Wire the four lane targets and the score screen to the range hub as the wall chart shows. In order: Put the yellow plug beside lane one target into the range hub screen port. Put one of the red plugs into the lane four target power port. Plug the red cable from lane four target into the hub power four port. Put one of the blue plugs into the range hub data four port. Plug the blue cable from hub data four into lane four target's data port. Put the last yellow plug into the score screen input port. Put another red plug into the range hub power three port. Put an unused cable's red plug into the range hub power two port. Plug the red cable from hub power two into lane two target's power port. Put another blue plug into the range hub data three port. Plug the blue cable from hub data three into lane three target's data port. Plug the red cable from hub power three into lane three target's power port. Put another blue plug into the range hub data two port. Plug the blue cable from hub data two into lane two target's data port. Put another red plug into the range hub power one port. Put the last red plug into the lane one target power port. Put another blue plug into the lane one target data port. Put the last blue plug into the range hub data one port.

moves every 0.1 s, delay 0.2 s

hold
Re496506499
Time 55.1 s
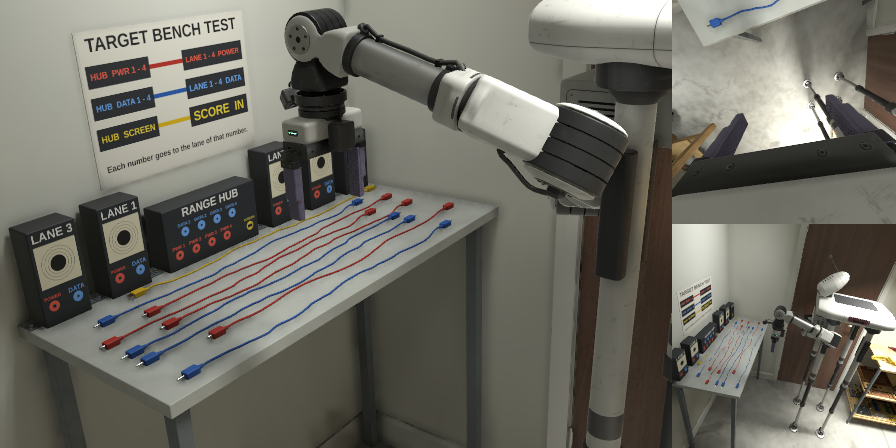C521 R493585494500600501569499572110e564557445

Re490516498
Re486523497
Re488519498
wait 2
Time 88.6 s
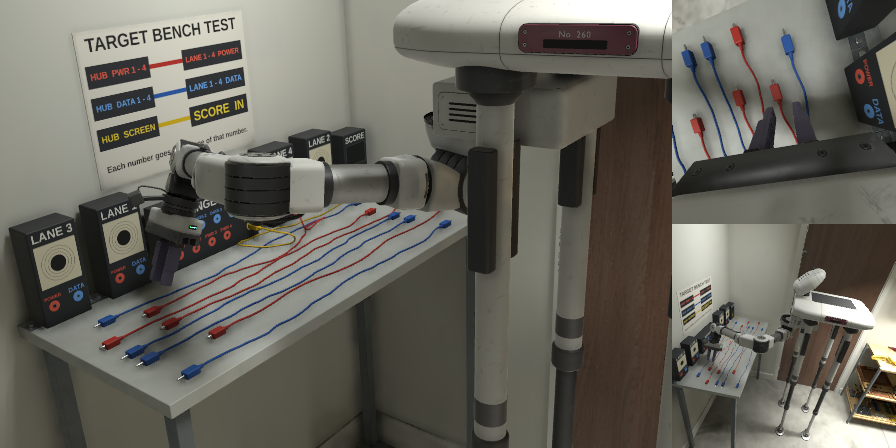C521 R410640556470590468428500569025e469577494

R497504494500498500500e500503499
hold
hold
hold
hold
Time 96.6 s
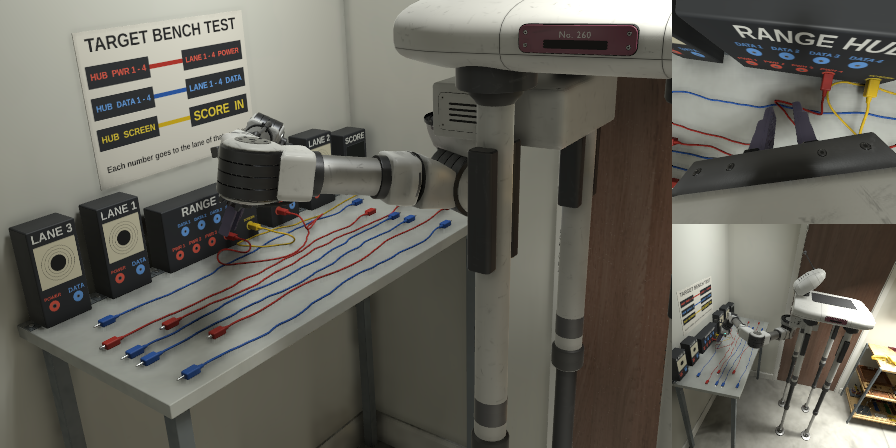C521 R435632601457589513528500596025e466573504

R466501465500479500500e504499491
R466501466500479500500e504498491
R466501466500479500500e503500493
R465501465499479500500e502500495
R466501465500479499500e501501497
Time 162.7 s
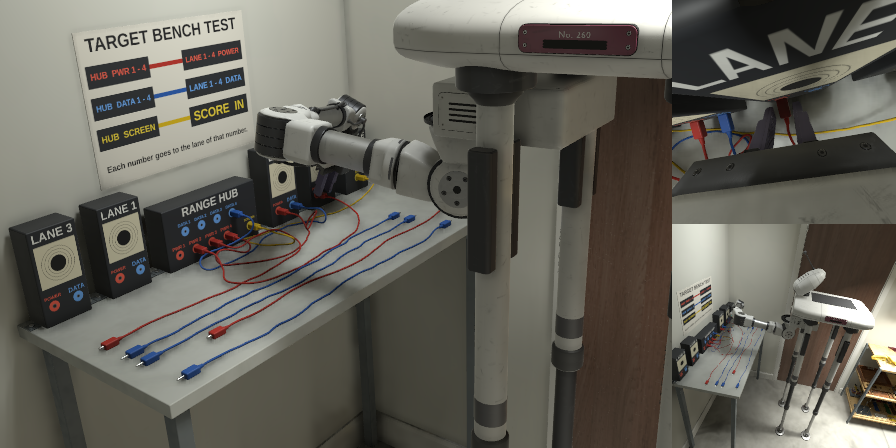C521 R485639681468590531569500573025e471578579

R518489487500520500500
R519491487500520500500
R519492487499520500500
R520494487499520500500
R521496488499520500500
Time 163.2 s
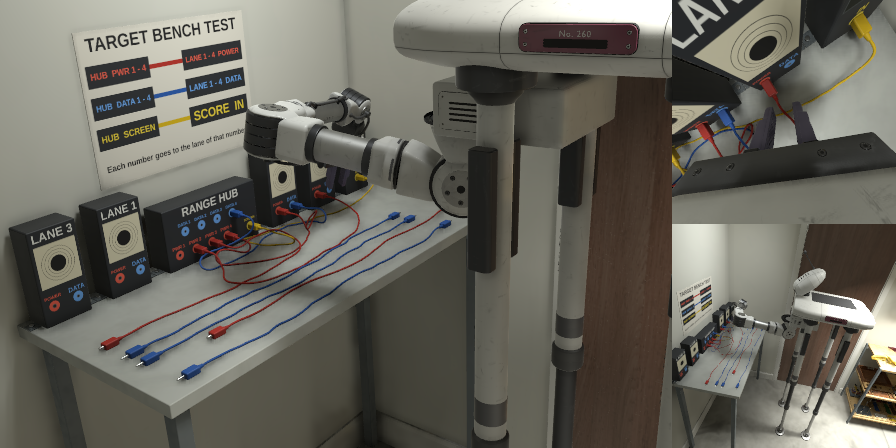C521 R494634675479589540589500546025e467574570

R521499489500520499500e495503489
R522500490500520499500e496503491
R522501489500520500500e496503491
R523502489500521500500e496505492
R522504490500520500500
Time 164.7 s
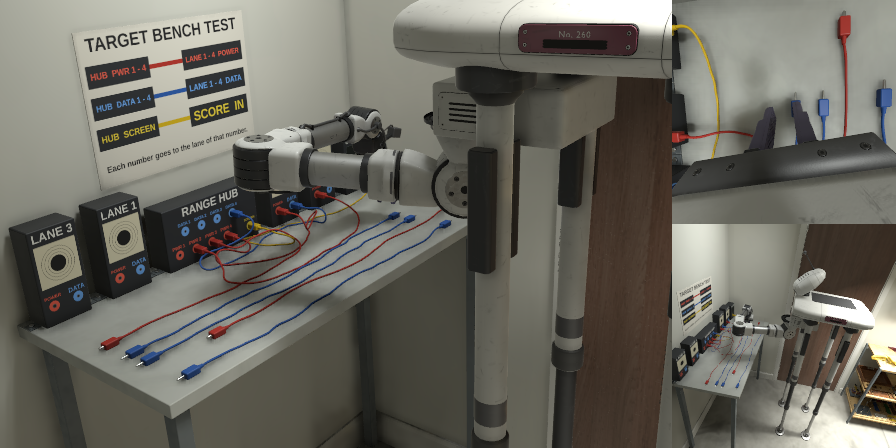C521 R524641660523590538585500447025e462586561

R505504497500506500500
hold
hold
R500501500
R500501500
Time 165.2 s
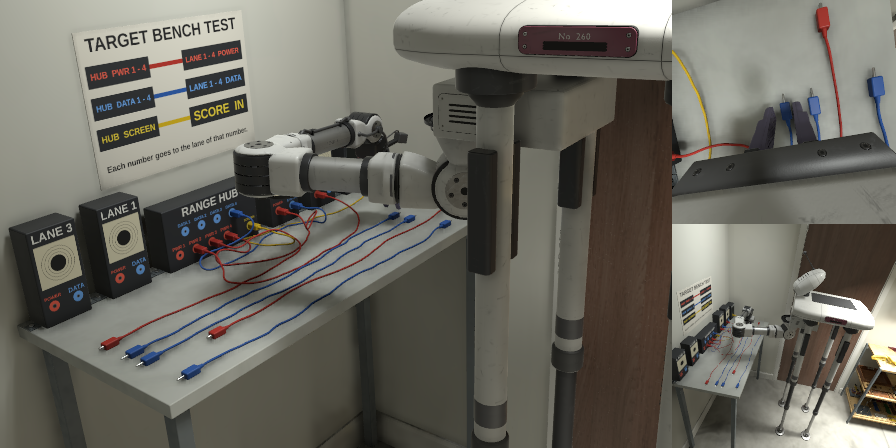C521 R527643658527590535578500438025e462589561

hold
hold
R500507499500501500500
R500515499500502500500
R499518499
R499514500500501501475
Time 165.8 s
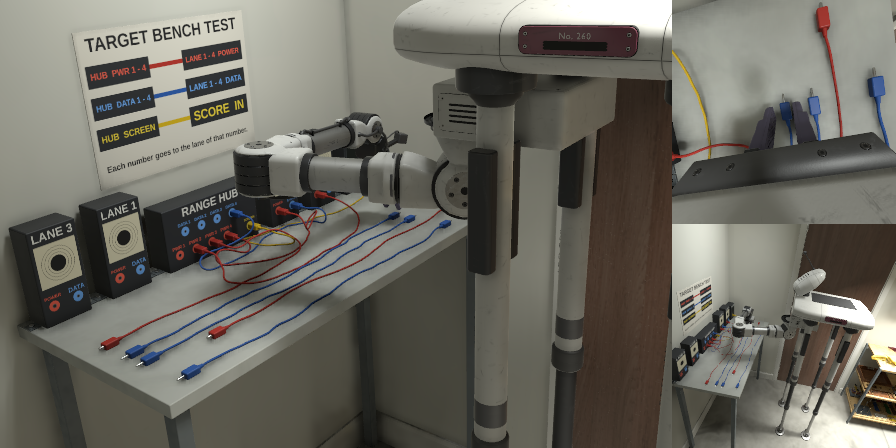C521 R527644658527590534578500438025e462589561

R500508500
hold
R500501501
hold
hold
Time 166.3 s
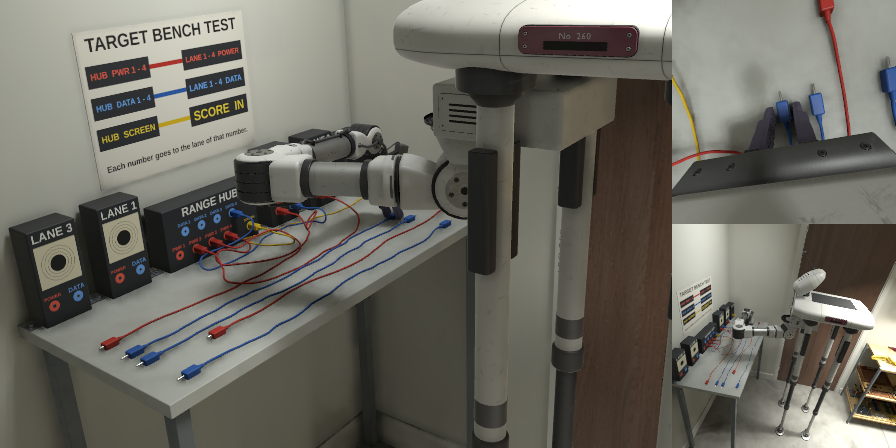C521 R527650657527590534577500436019e462592561

hold
R500501500
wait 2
R496490499500497500500
R492477498500494500500e498484493
R483464496500488500500e496477486
R476460494500484500500e495474480
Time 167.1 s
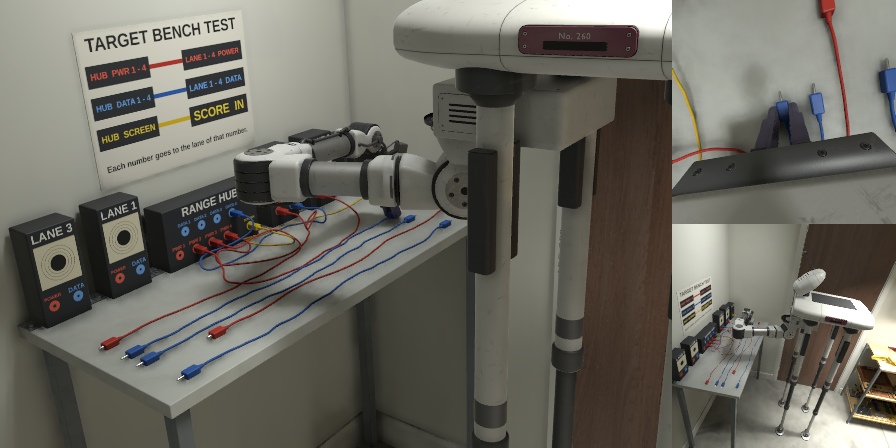C521 R526648658527590535579500438015e462592561

R470462491500480500500e495474475
R467467488500480500500e496476472
R464474483500480500500e496480467
R461481480500480500500e496485463
R459490476500479500500e497489461
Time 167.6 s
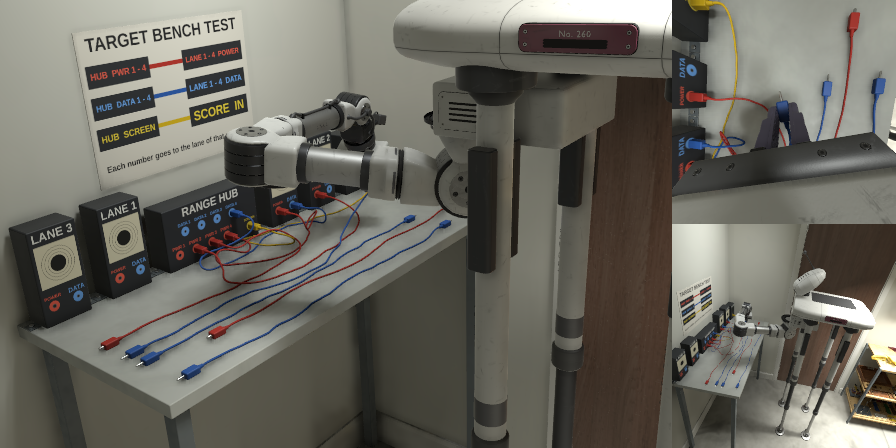C521 R513630653515590541593500464015e460580550

R457496474500479500500e498493458
R456499472500480500500e500494458
R455500471499480500500e502495460
R455500470499479500500e504494461
R455500470500479500500e505497461
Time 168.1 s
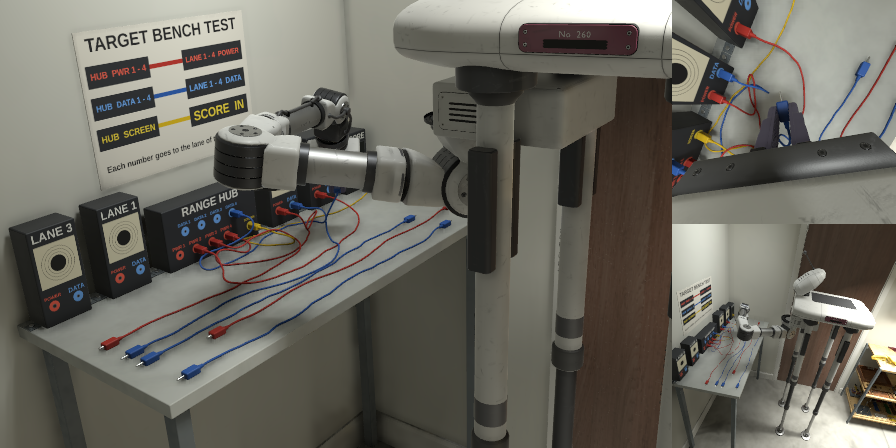C521 R492626639500590544600500499015e460575530

R455500470500480500500e506498462
R455500470500480500500e507498464
R455501470500479500500e509495468
R455501471500479500500
R455502474500480500500
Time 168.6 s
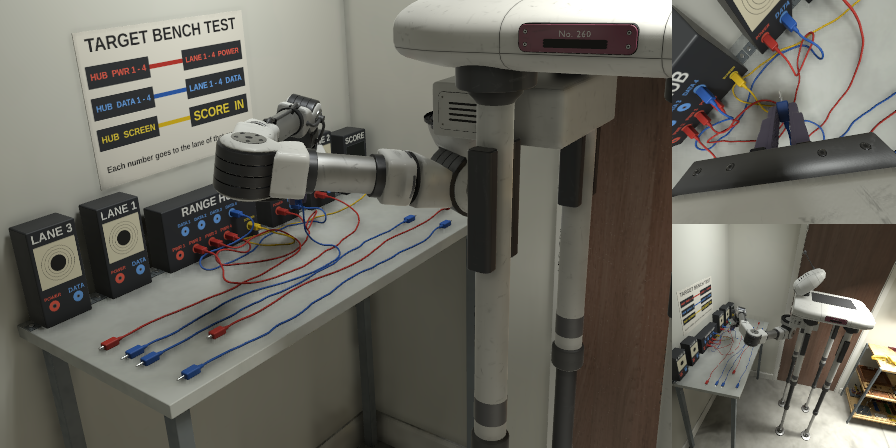C521 R470626624485590541594500534015e463573511

R455504478499480500500
R456507485499480500500e502498494
R459510492500481501500e500497501
R465511498500485501500
R472510502500488500500
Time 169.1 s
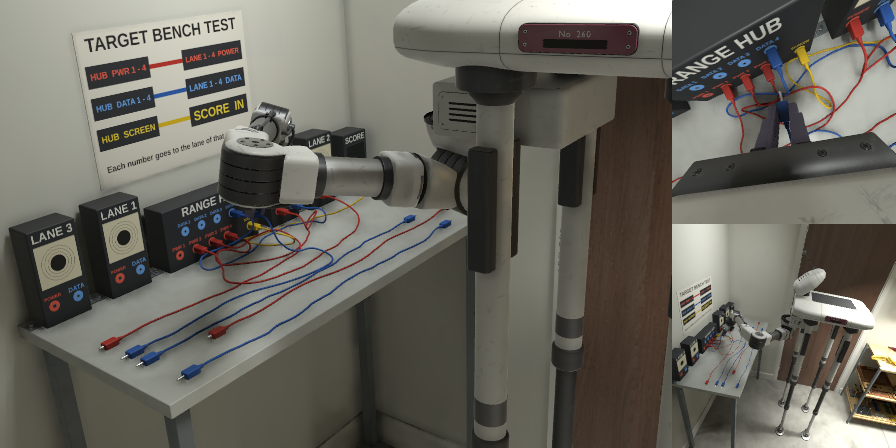C521 R448628612473590533576500564015e467573502

R480507503500491500500
R487505503500494500500
hold
R498501501
hold
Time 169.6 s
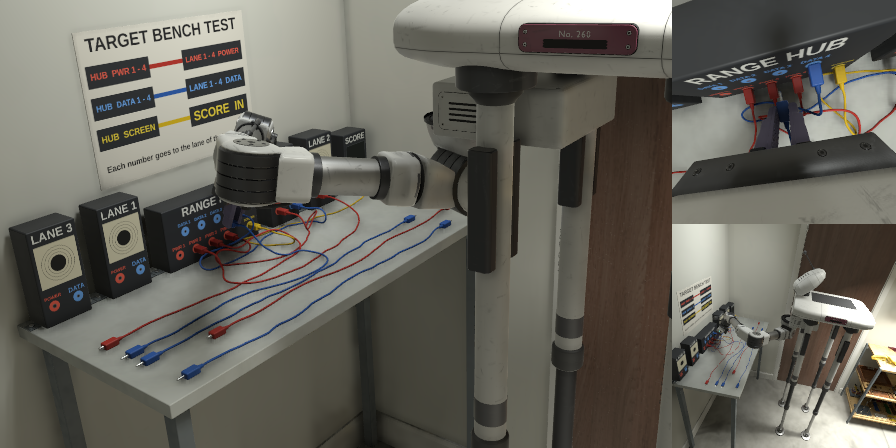C521 R437632613467590528564500576015e465574505

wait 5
R497500507
R493500513500499501500
R492500514
R492500510
R492500508e498500508
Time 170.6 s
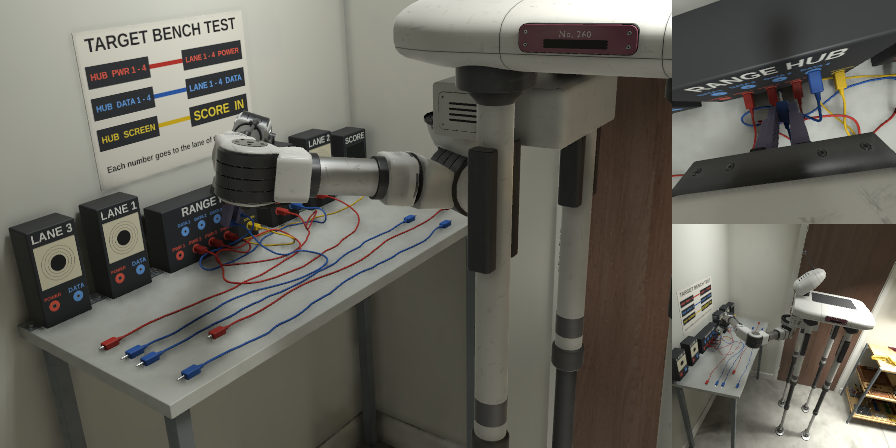C521 R436632615467590528564500577015e464575508

R491500508501500501500e499498506
R490500508
R490500509
hold
R494500505
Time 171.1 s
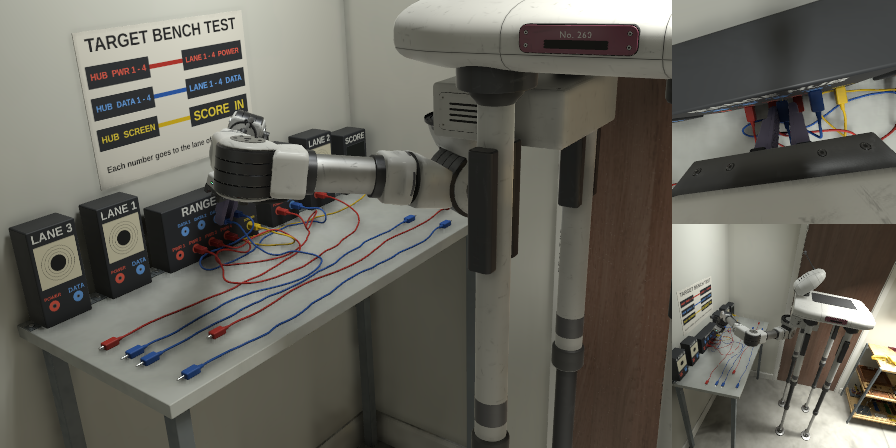C521 R432632619466590528564500577015e463574512

hold
hold
R498500502
R500500499501500501500
R501500499
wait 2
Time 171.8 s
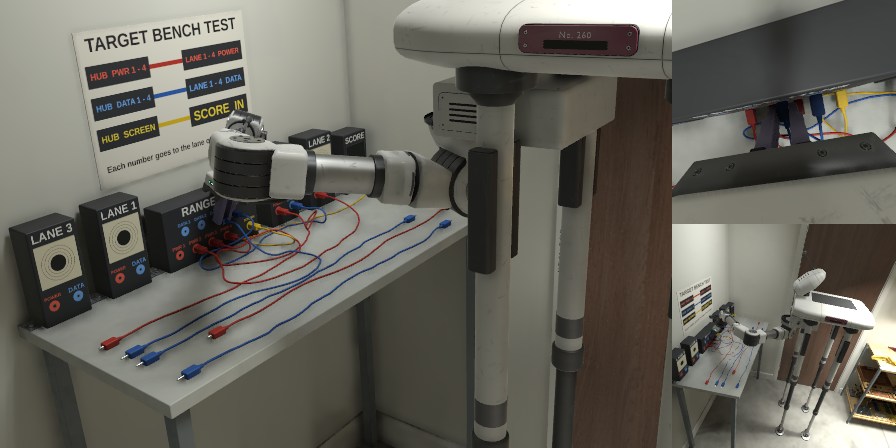C521 R431632619466590528564500577015e463575513

R500500500500500500510
hold
hold
R500500500
hold
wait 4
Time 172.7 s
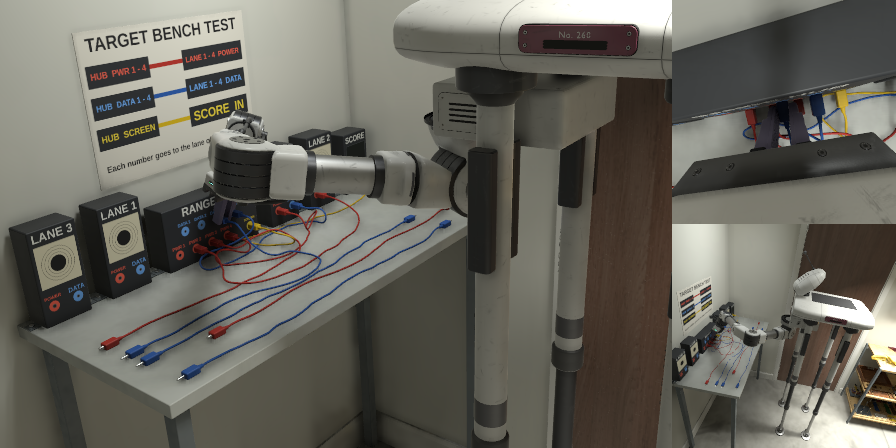C521 R431632619466590528564500577020e463575513

hold
R502492494500497500500
R505483485500494500500
R509480470501488500500e509484479
R510483459501483500500e513481471
R506488452500480500500e515483468
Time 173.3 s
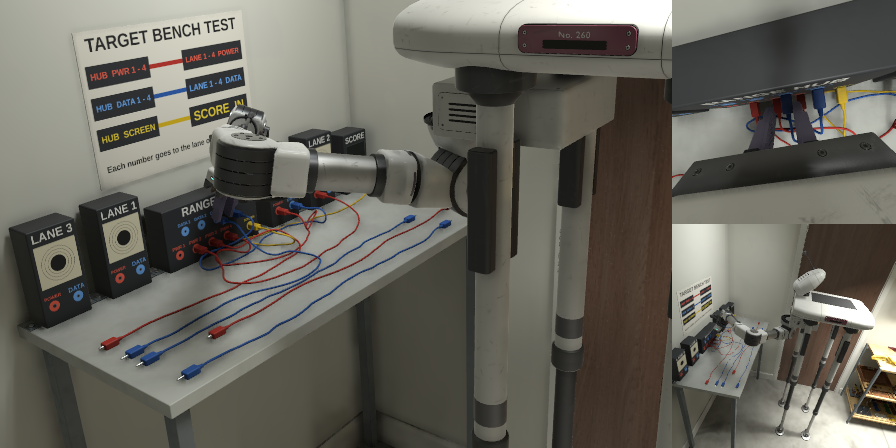C521 R433628616464590526560500580025e463573511

R500491450500479500500e516487469
R492495449500479499500e516491470
R486497449500479499500e516493471
R482499449499479500500e515495473
R480500449499479500500e515497475
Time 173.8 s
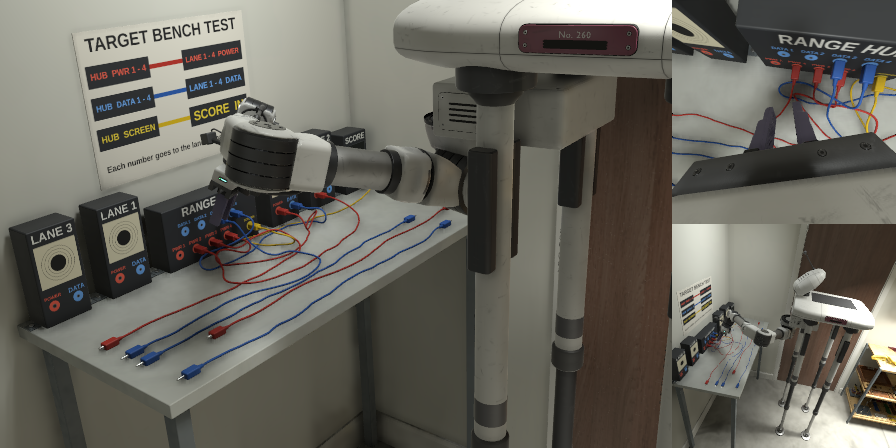C521 R434623592458590513529500596025e471566495

R479501449500479500500e516498475
R478501448500479500500e516498477
R479501448500479500500e516498478
R479501448499479500500e514498482
R479501449499479500500e513499484
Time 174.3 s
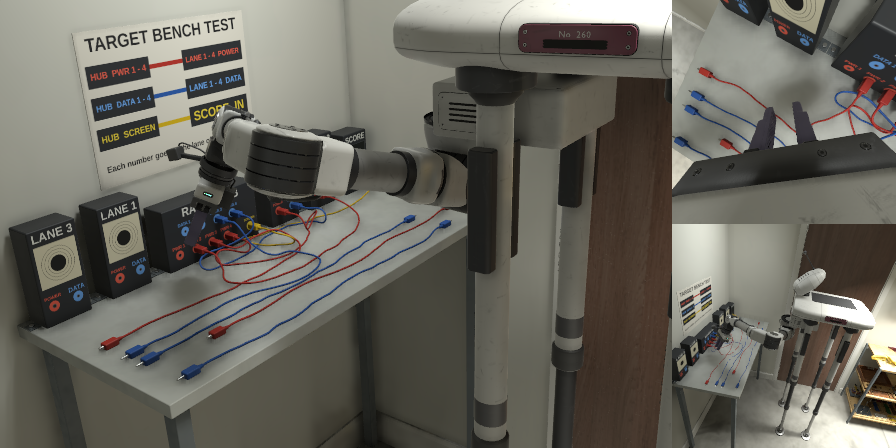C521 R424623566456590497493500600025e480564483

R480502449500479500500e512500486
R481505450500479500500e511501487
R482509451500479500500e508503490
R484515455500479500500e505507492
R485521457500479500500e503509493
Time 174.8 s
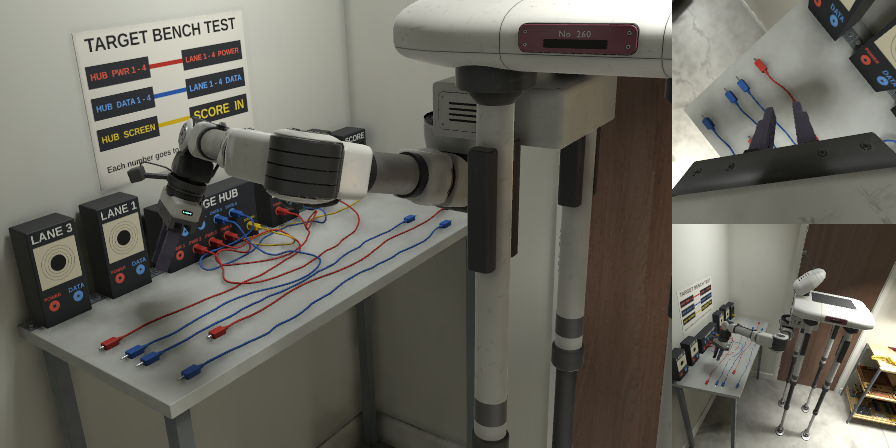C521 R415625540460590481458500591025e487564475

R488527461500480500500
R490530465499482500500
R493529471499484500500
R495525478500487500500
R496517485500491501500
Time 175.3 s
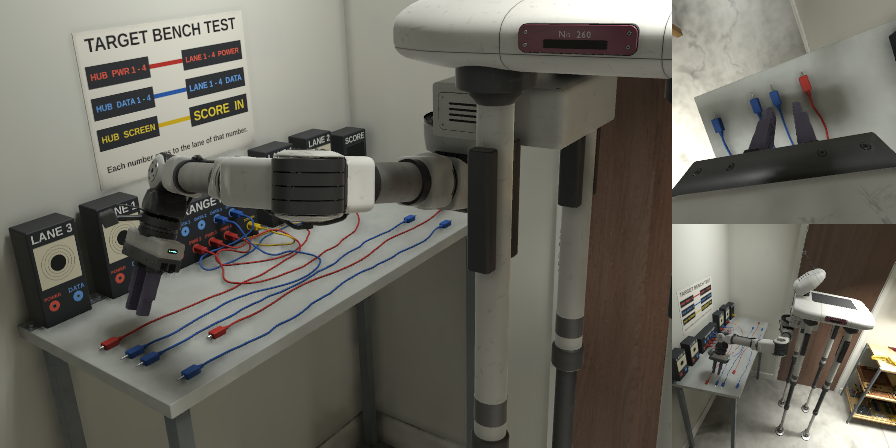C521 R409637520469590469430500571025e488570471

R498511490500495501500
R499505496500498500500
R500502499500499500500
hold
hold
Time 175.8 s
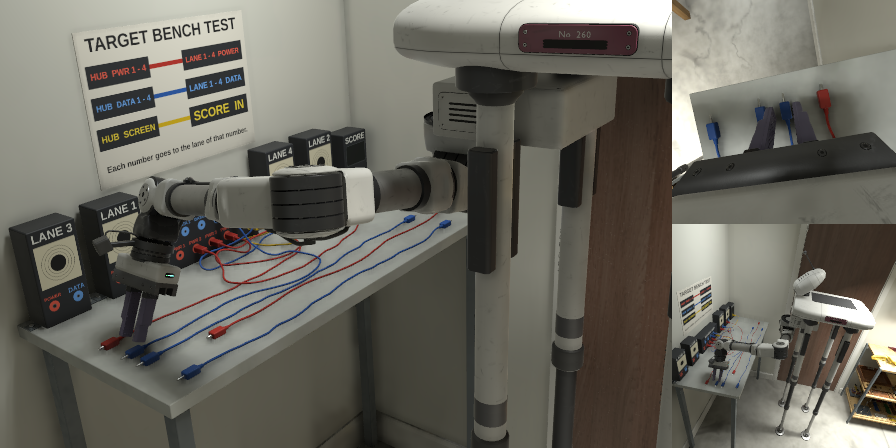C521 R408644514473590466422500562025e488575470

hold
R500507500500501500500e499500501
R500515500500502499500
R500517500
R500514501500501500475
R500508501
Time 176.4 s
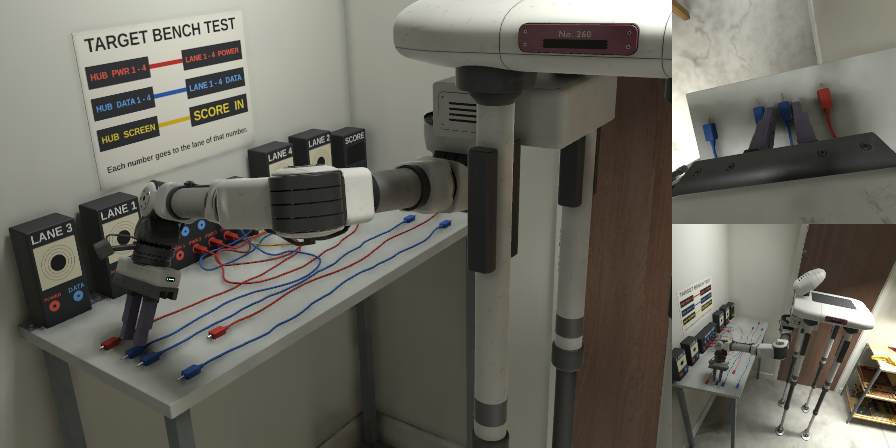C521 R408646514472590466422500563025e487575471

R500504500
hold
hold
hold
hold
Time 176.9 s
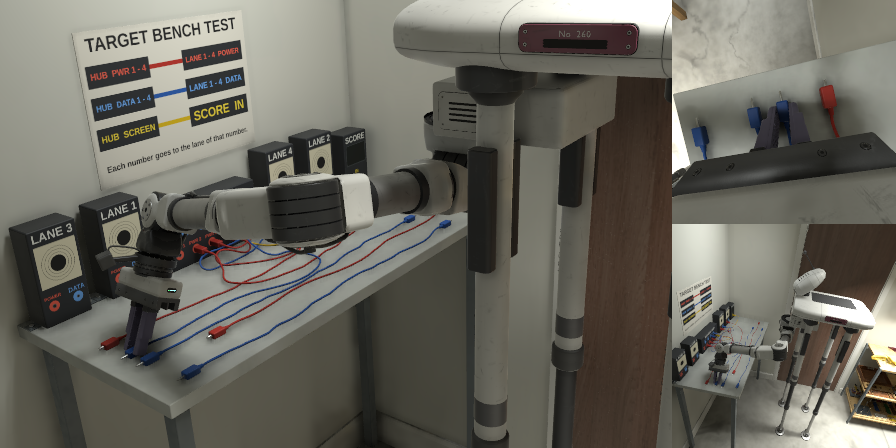C521 R408650514472590466423500564015e487578470

hold
R499492501500503500500
R497483503500507500500
R495478506500513500500
R493479508500517500500e507488496
R492480508500520500500e507489496
R491480509500520500500e507490496
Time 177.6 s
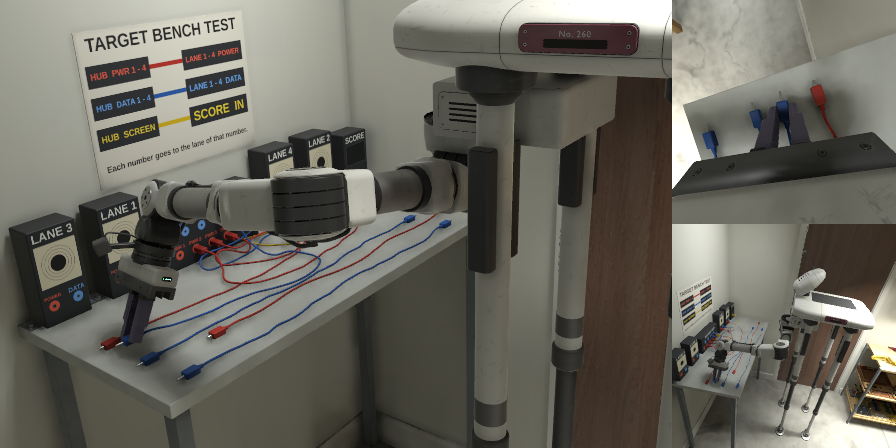C521 R407644516468590470431500573015e488575470

R491482511500520500500
R490485512500520500500
R489489514500521500500
R488492515500521500500
R488495517500521500500e497503502
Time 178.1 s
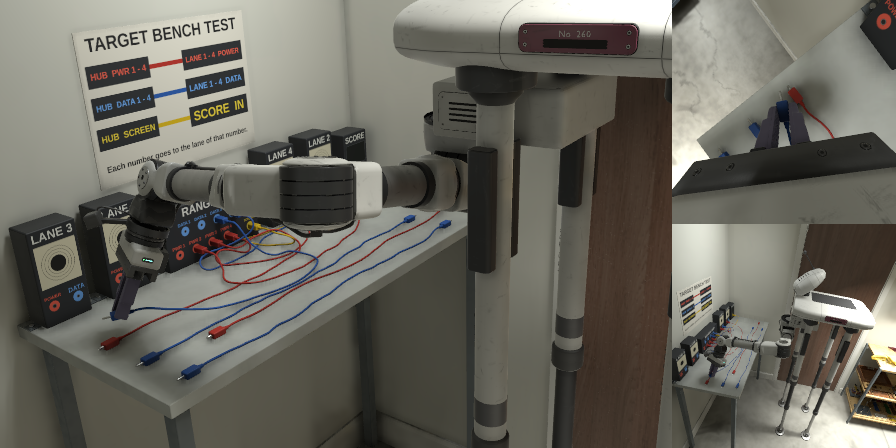C521 R402635521460590482461501592015e491571468

R487498519501520500500e495503504
R487500520501520500500
R487500520500520500500
R487501520500521500500
R486502519500521500500
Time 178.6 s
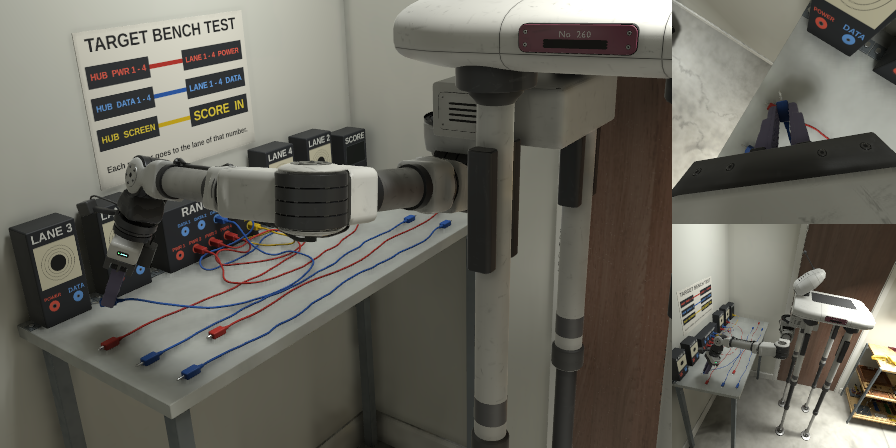C521 R396634529456590498495500600015e489574469

R487505518500521500500
R487506517500520500500
R487509516500520500500e490512509
R487510516500520500500e490512510
R487512514500520501500e491514509
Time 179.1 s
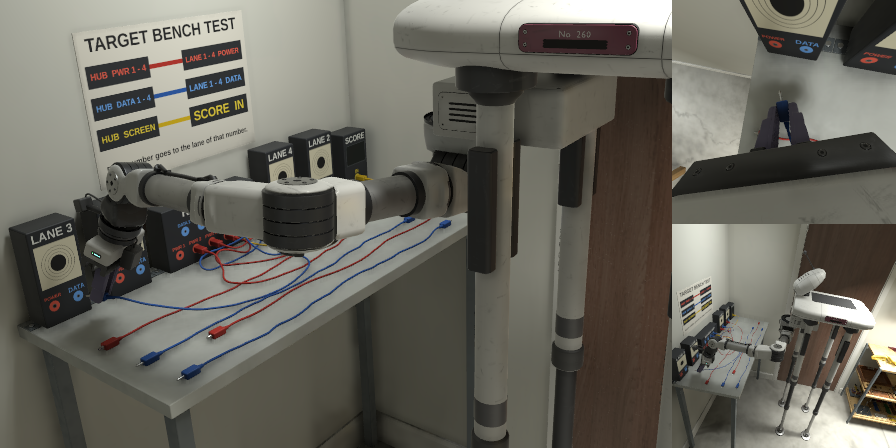C521 R389635538459590513531500595015e484580473

R488512513500519501500
R490510511500516500500
R492508509500512500500
R494505506500508500500
R497504503500505500500
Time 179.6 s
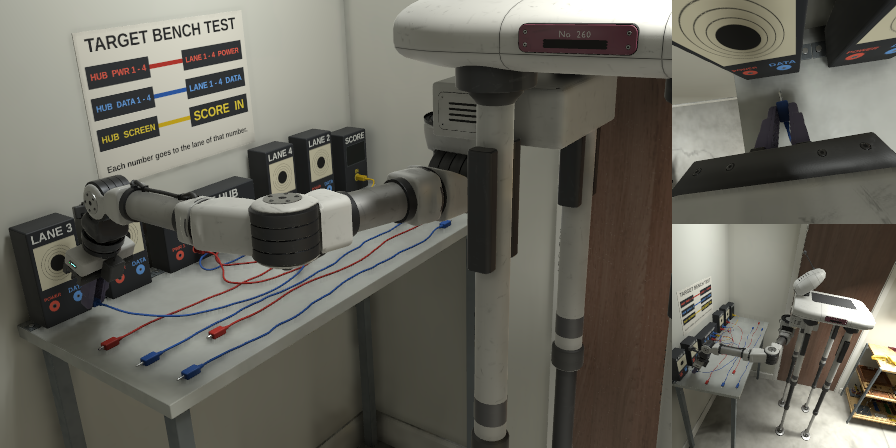C521 R383641545465590526559500581015e479587478

R499502502500503500500
hold
hold
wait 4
R496499507
R493499513
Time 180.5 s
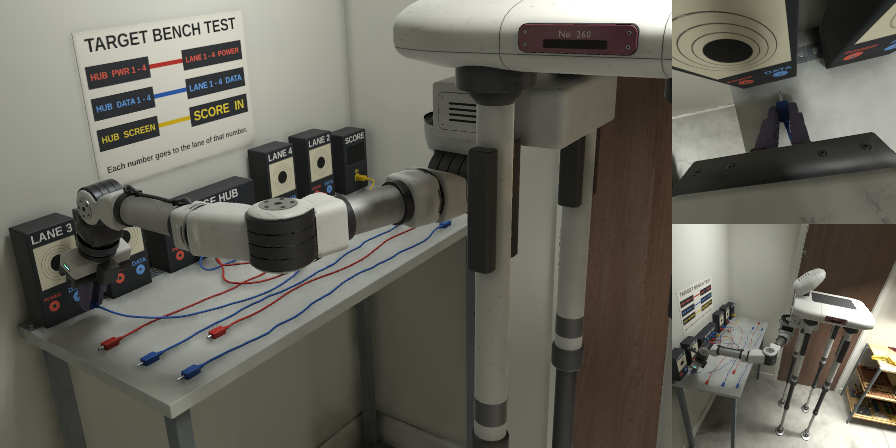C521 R381642546466590528564500577015e477589480

R492500514
R492500509501500501500
R492500508
R491500508
R490500509e494498511
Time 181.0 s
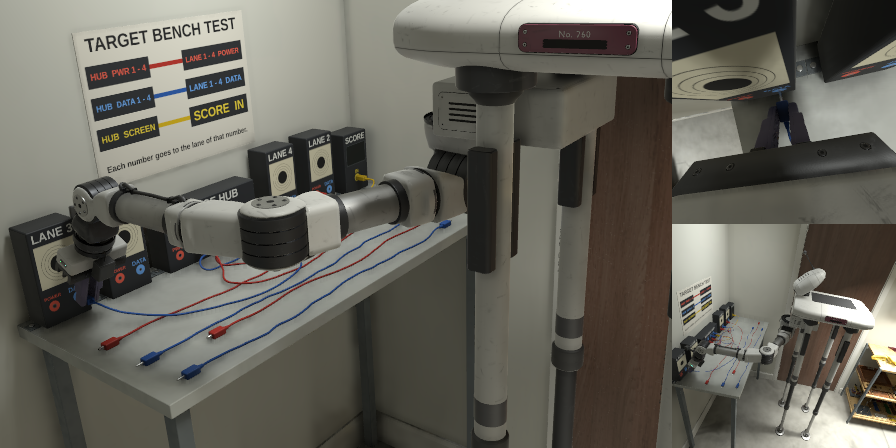C521 R378642551466590529564500577015e474590484

R490500509501500501500e493498511
R491500507
R494500505
hold
hold
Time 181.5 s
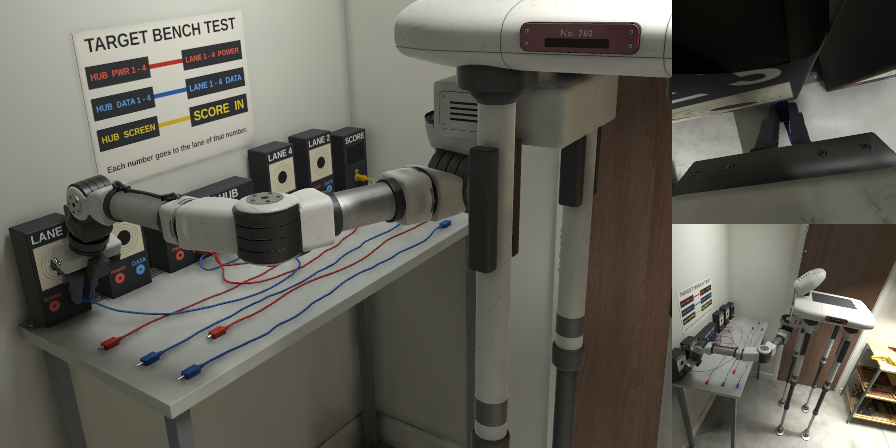C521 R375642553467590529565499576015e472590488

R498500502
R501500499500499501500
hold
R501500499
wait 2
R501500500500500500510
R500500500
hold
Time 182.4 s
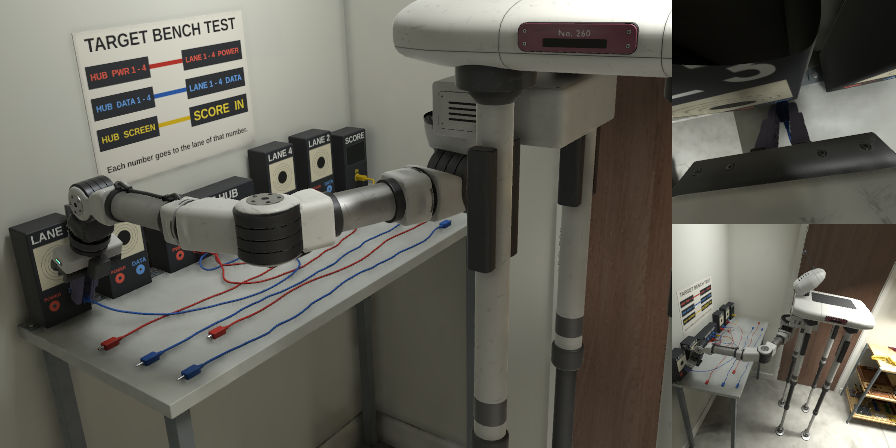C521 R375642553466589529564500577015e472590487

hold
hold
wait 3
R502493498500497500500
R504486496500493500500
R507484492500487500500
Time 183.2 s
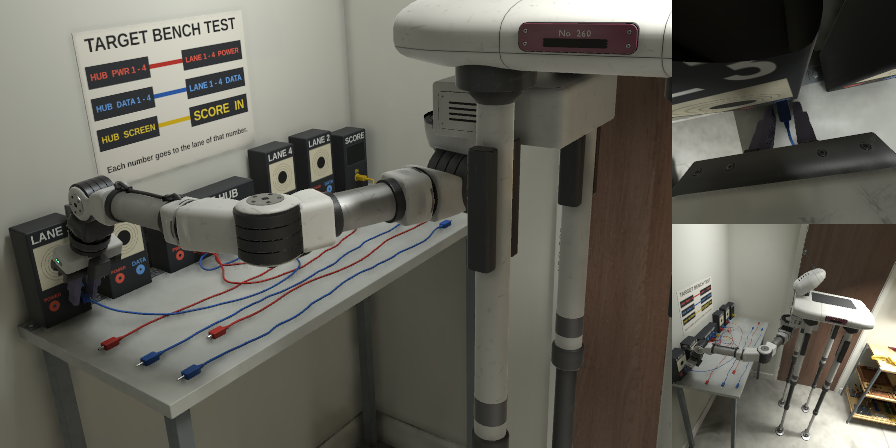C521 R375642553466589529564500577025e472590487

R510489489500482500500e509482488
R511492487500480500500
R512493487500479500500
R512492488500479500500
R512492487500479500500
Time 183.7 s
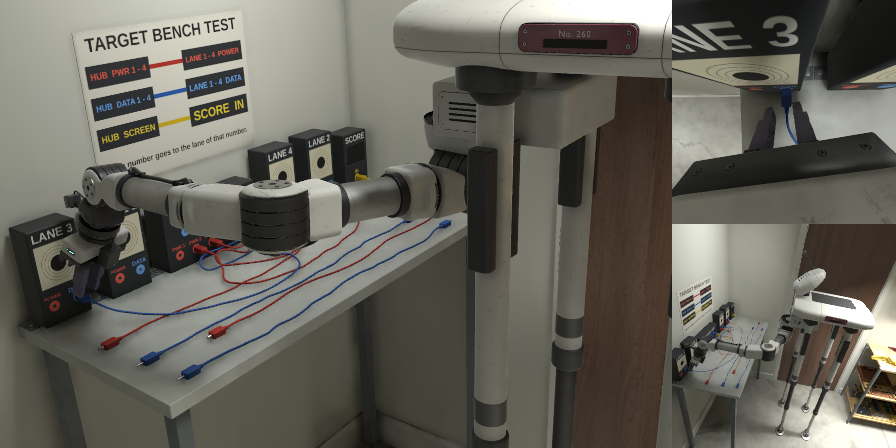C521 R379636549460589520545500590025e476583482

R512493486500479500500e507485494
R511494485500479500500e505485497
R510496485500479499500e504485499
R508497484500479499500
R507500483500479499500
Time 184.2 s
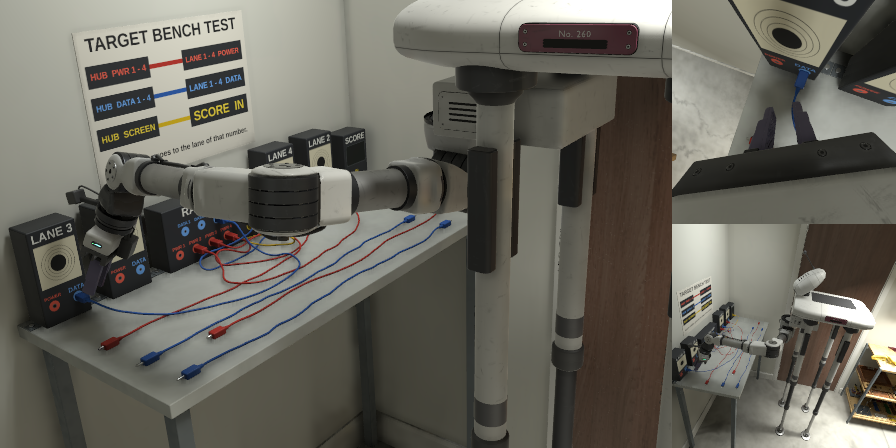C521 R386633542455589504509500600025e479576479

R506502482500479500500
R505505482500479500500
R505506483500479500500e499495503
R506509485500479500500
R506510486500479500500
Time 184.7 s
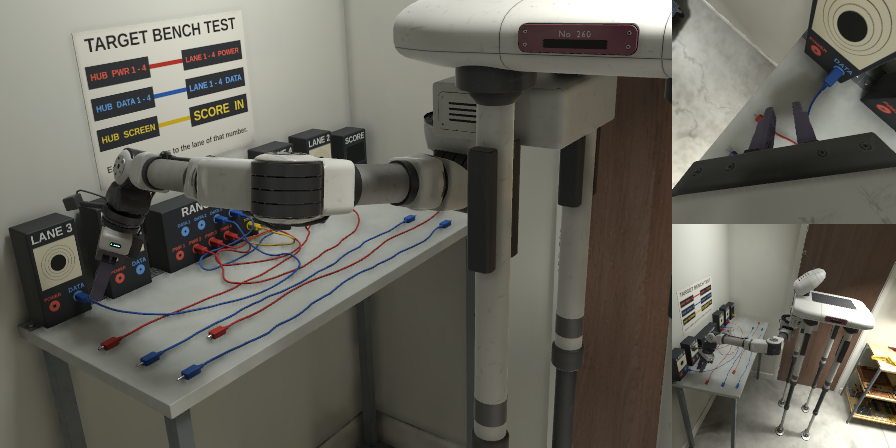C521 R389633534457590488473500596025e481572479

R507512487500479500500
R507513488500480500500
R507513489500480500500e495502506
R507512490500481499500
R506510491500484499500
